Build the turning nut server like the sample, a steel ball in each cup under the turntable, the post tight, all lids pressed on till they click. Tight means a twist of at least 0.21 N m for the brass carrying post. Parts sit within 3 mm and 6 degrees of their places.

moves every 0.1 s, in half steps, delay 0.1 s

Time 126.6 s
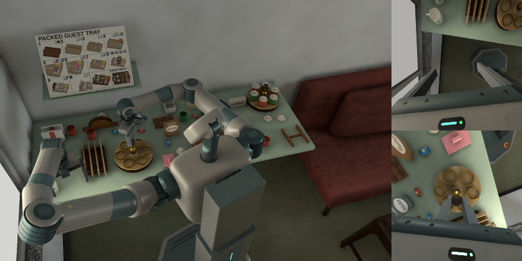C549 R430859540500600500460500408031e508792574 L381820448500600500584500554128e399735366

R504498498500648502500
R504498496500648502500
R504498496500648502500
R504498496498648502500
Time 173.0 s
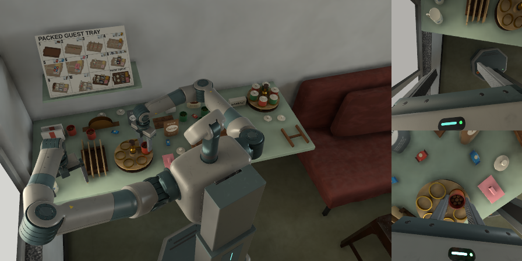C549 R447873545500600500582500443048e523800583 L381820448500600500584500554128e400736366

R502510498
hold
R504498500
hold
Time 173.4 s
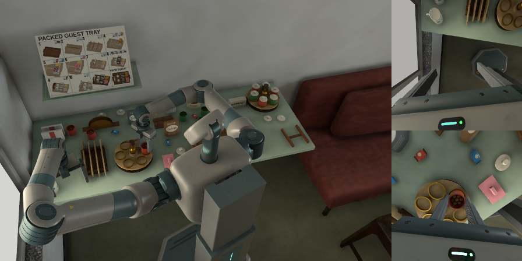C549 R447874545500600500582500443048e523801583 L381820447500600500584500554128e400736366

hold
hold
hold
hold
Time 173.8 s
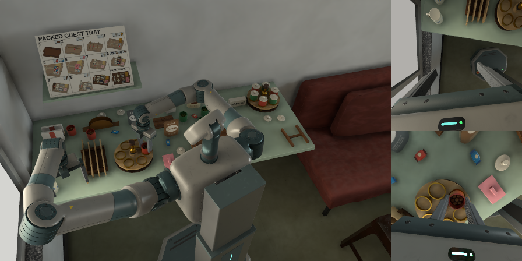C549 R447874545500600500582500443048e523801583 L381820448500600500584500554128e400736366

R502498500500500500514
R502498500500500500510
hold
hold
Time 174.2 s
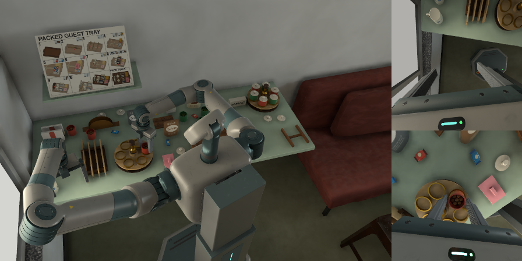C549 R447874545500600500582500443058e523801583 L381820448500600500584500554128e400736366

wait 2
R502476498
R504452500
R514424510
R530414526
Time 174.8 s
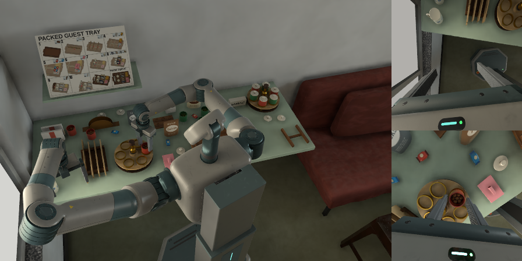C549 R447869545500600500582500443058e523799583 L381820448500600500584500554128e400736366

R554422552
R576440576
R595464593
R603480599500500498508
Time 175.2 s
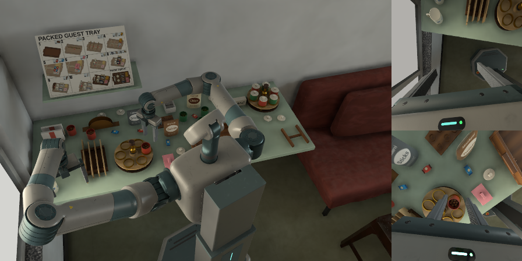C549 R458857556499600500582501443058e536791589 L381820448500600500584500554128e400736366

R605492603500500498500
R605496601
R607498603
R607498601
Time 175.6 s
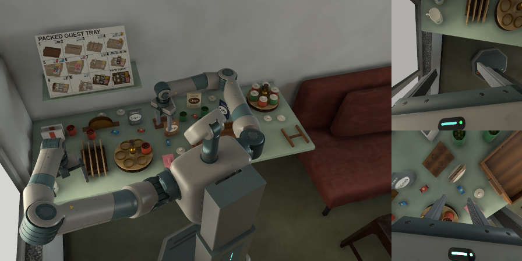C549 R475856573500600500582500443066e558791595 L381820448500600500584500554128e400736366

R607498603
R605498603
R605498603e610494499
R605498603
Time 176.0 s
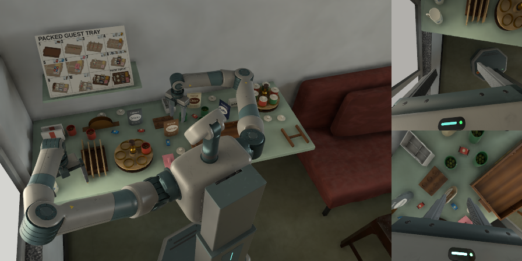C549 R491856588500600500582500443066e573791596 L381820448500600500584500554128e400736366

R605498603
R607498603
R607500603
R605504601
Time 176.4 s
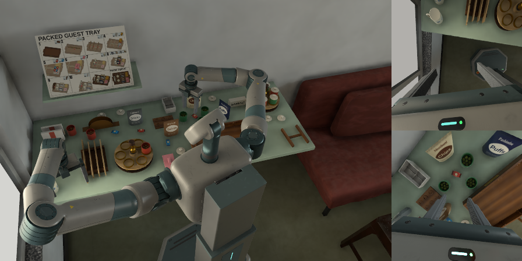C549 R508856605500600500582500443066e591790594 L381820448500600500584500554128e399736366

R603518599
R595536593
R576558574
R554574550e524526492
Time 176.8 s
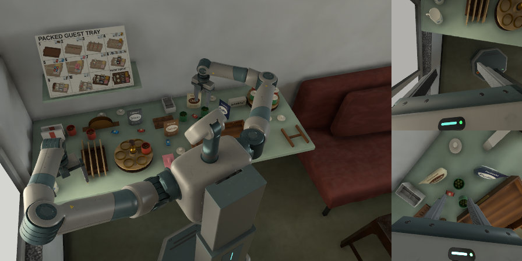C549 R525860622500600500582500443066e603792591 L381820448500600500584500554128e399736366

R528568526e510520496
R514550512e504514498
R504526502e498510500
R502512498
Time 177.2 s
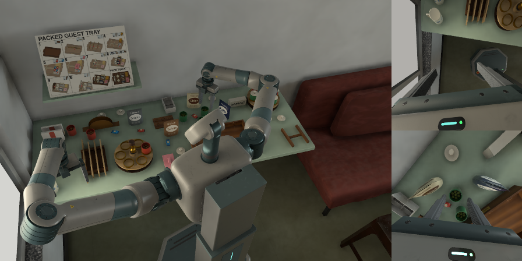C549 R530871627500600500582500443066e607796590 L381820448500600500584500554128e400736366

hold
hold
hold
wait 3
R500498498
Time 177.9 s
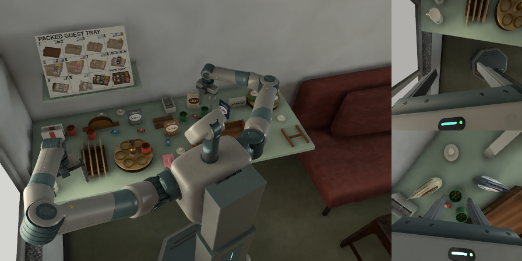C549 R530871626500600500582500443066e607796590 L381820448500600500584500554128e399736366

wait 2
R496508500500492500500
R494520502500484500500
R494534502500480500500
R498540502500480500500
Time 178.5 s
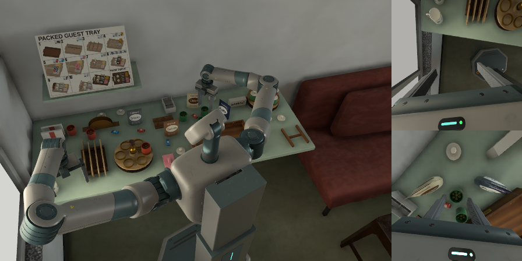C549 R529874627500600500586500448066e605798590 L381820448500600500584500554128e399736366

R500546500500486500500
R502546500
R500536498
R500520498
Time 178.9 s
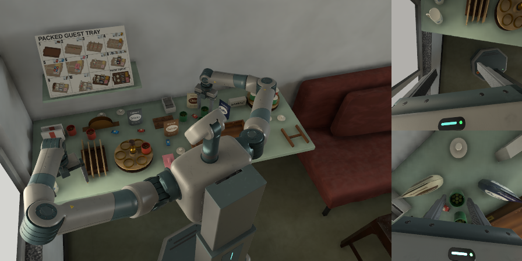C549 R529881627500600500589500454066e605800590 L381820448500600500584500554128e399736366

R500508498
hold
hold
R502498500500500500476
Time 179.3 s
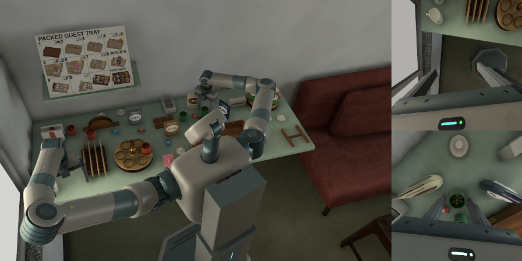C549 R529883627500600500589500454066e604802590 L381820448500600500584500554128e400736366

hold
hold
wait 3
R500476498500500500490
R498452496
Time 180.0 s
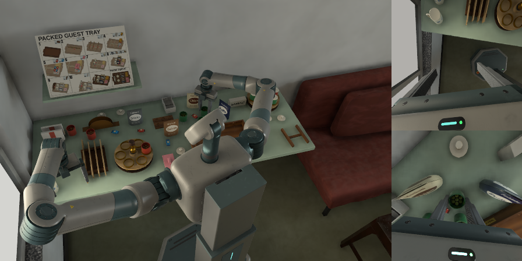C549 R529883627500600500589500454049e604802590 L381820448500600500584500554128e399736366

R486416488500498502500
R474396476500496500500
R452388460500494500500
R434394446500492500500
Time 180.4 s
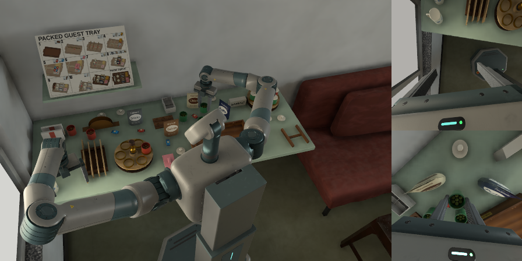C549 R527872626500600500589500455048e604798591 L381820448500600500584500554128e400736366

R418410434500490500500e440460516
R408426429500488500500e428466518
R400442421500488500500e414472516
R396454417498486500500e408478515 Le498498504
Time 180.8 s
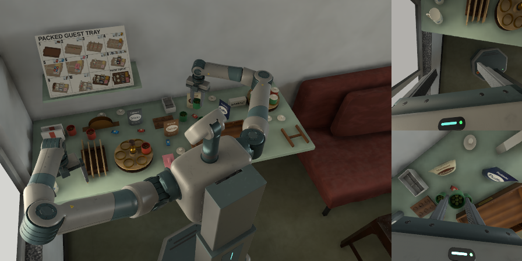C549 R514857616500600501591500459048e596791593 L381820448500600500584500554128e399736366

R394464415498486500500e404480511
R394472415498486500500
R392478415500488500500
R390482413500486500500
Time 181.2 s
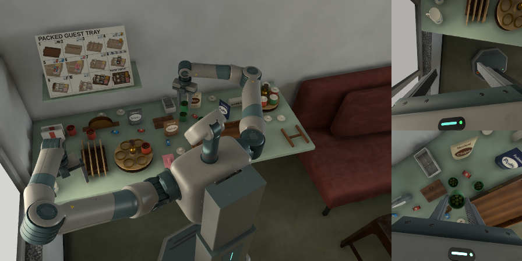C549 R494850601500600500595499468048e576787595 L381820448500600500584500554128e400736366

R390488413500486502500
R390494413500486502500
R392496413500486502500
R392498415500486502500
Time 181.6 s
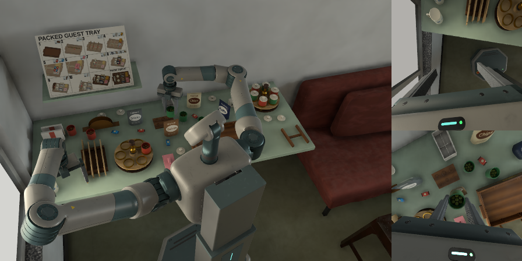C549 R477848588501600500597499474048e561786595 L381820448500600500584500554128e400736366

R392500415500486502500
R390504415500488502500
R392510413500488502500
R394520415500488502500
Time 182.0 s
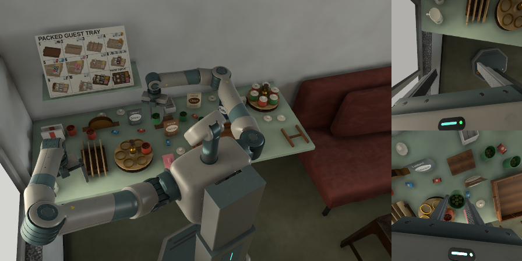C549 R458848574500600500598500482048e541786591 L381820448500600500584500554128e400736366

R400538421500486502500
R410556428500488502500
R436568448
R460568468500494502500
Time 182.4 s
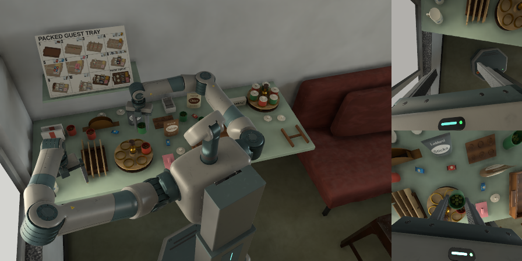C549 R440854561501600500599499489048e522789583 L381820447500600500584500554128e400736366

R484554486
R496536494
R502522498
R504518498
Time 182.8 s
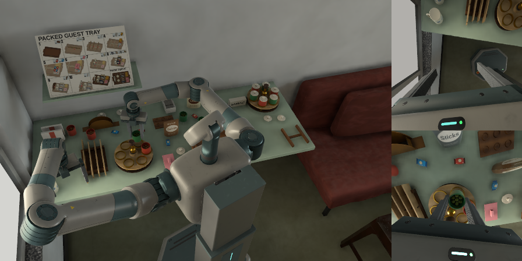C549 R434864557500600500600500492048e517795580 L381820448500600500584500554128e400736366

R502518500
R502516500
R502512500
hold
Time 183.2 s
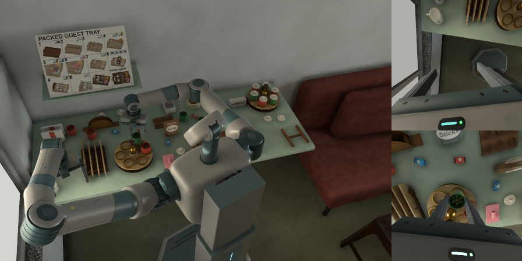C549 R434868557500600500600500492048e517797580 L381820448500600500584500554128e400736366

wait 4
R504498500
hold
hold
R504498500
hold
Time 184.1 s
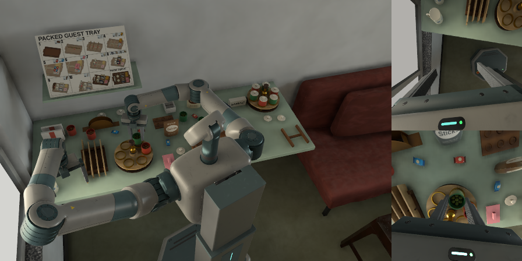C549 R435869557500600500600500492048e517798580 L381820448500600500584500554128e400736366

hold
R504500498
R504504498
R504510498
R504512498
R502512498
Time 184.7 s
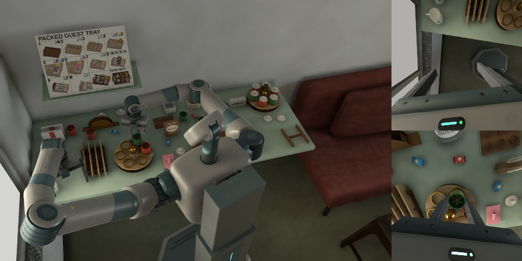C549 R435870557500600500600500492048e517798580 L381820448500600500584500554128e400736366

R502512498
R502512500
R502512500
R502512500
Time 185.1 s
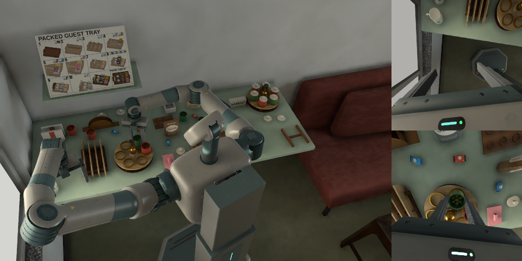C549 R435873557500600500600500492048e517800580 L381820448500600500584500554128e400736366

R502512500
hold
R502498500
hold
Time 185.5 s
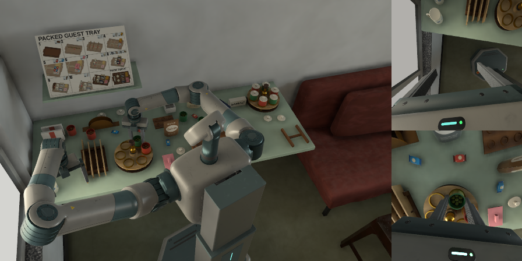C549 R435874557500600500600500492048e517801579 L381820447500600500584500554128e400736366

hold
hold
R504498498
hold
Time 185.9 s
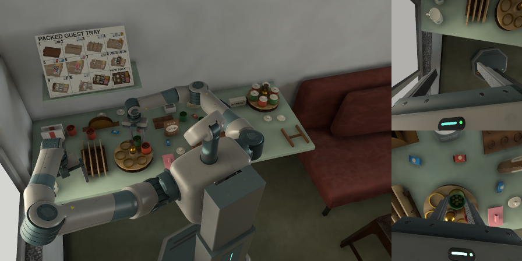C549 R435874557500600500600500492048e517801579 L381820448500600500584500554128e400736366

hold
R502498500500500500515
R502498500500500500509
hold
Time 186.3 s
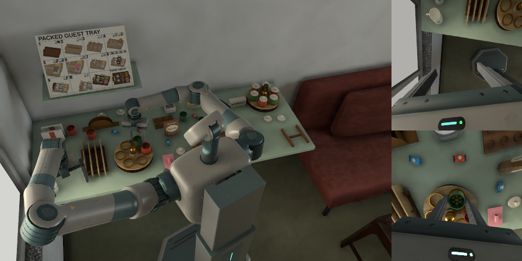C549 R435874557500600500600500492063e517801579 L381820448500600500584500554128e400736366

hold
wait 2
R504476500
R506452500
R516424506
